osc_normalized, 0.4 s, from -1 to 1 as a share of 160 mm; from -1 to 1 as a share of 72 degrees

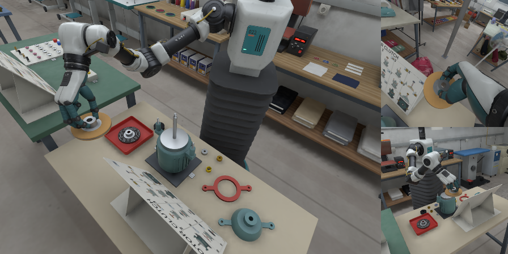R 562 -448 362, 7 32 -95, 98 -21 0, 25, tips 14 27 124, 24 66 125, 5 68 125, -10 43 56, -22 42 51. Base. Camera 898 -104 770, -69 -10 -71, -23 97 8

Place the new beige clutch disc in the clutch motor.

[-0.008, 0.017, 0.011, 0.000, -0.001, 0.000, 0.79, 0.000, 0.000, 0.000, 0.000, 0.000, 0.000, 0.000, 0.000, 0.000, 0.000, 0.000, 0.000, 0.000, 0.000, 0.000, -0.076, 0.356, -0.038]
